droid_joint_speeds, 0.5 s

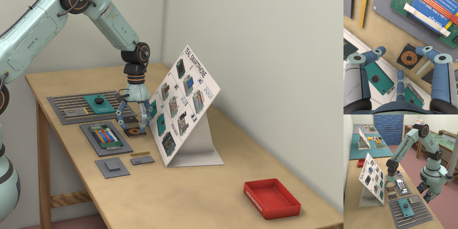R joints -18 33 95 -19 48 -57, 482 115 40, 0 -20 -98, 3 98 -20, 74, tips 0 -45 147, 39 23 147, -39 22 147. Torso joints 240. Base. Camera -189 -1517 907, 40 82 -42, 91 -41 7

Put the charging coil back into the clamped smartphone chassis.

[0.00, 0.01, -0.01, -0.01, 0.00, -0.04, 0.48, 0.000, 0.000, 0.000, 0.000, 0.000, 0.000, 0.000, 0.000, 0.000, 0.000, 0.000, 0.000, 0.000]
